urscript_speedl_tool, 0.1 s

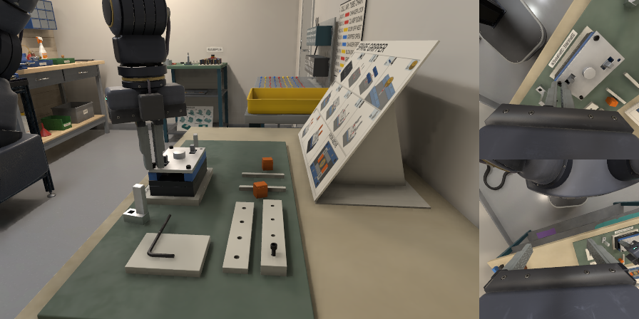R -372 -55 213, 0 100 0, 31 0 95, 110. L -144 181 473, 0 100 0, 89 0 45, 7. Base. Camera 266, 0 36 93, 100 1 0

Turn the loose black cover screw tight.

speedl(in_tool([0.000, 0.000, 0.000, 0.00, 0.00, 0.00]), a=5) # right
rq_move(0) # right
speedl(in_tool([0.006, -0.002, 0.003, 0.00, 0.01, 0.31]), a=5) # left
rq_move(255) # left
set_base([0.000, 0.000, 0.00])
